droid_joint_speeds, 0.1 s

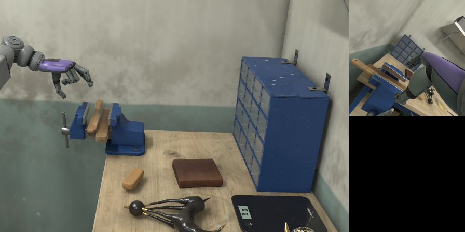R joints -34 105 80 -63 -87 73, 645 184 1078, 34 -32 -88, 62 -63 47, 82, tips 15 -1 122, 24 96 122, 6 96 123, -9 32 79, -18 32 71. Torso joints 563. Camera -183 -943 1554, 71 60 -37, 67 -74 6

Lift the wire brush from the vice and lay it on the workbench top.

[0.25, 0.04, 0.165, 0.69, 0.14, -0.07, 0.32, 0.001, 0.032, 0.000, 0.000, -0.029, 0.003, 0.000, -0.032, 0.000, 0.000, 0.000, 0.000, 0.000, 0.000, 0.000, 0.000]
